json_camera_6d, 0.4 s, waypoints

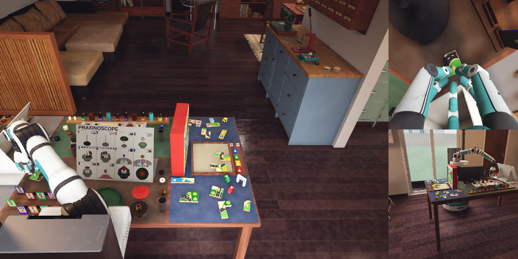R -875 215 1408, -2 80 60, -100 -4 1, 23, tips 0 -20 147, 19 -6 147, 12 15 146, -11 15 146, -18 -6 146. Base. Camera 1880, 2 -80 -60
{"arm": {"position": [-0.875, 0.215, 1.408], "rotation": [-0.029, 0.604, -0.797, -0.999, -0.036, 0.009], "gripper": 0.023, "thumb": [0.000, -0.020, 0.147], "index": [0.019, -0.006, 0.147], "middle": [0.012, 0.015, 0.146], "ring": [-0.011, 0.015, 0.146], "little": [-0.018, -0.006, 0.146]}, "base": [0.000, 0.000, 0.000]}

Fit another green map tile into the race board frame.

{"arm": {"position": [-0.874, 0.234, 1.421], "rotation": [-0.020, 0.603, -0.797, -1.000, -0.030, 0.002], "gripper": 0.022, "thumb": [0.000, -0.018, 0.146], "index": [0.018, -0.005, 0.146], "middle": [0.012, 0.016, 0.146], "ring": [-0.011, 0.016, 0.146], "little": [-0.018, -0.006, 0.146]}, "base": [0.000, 0.000, 0.000]}
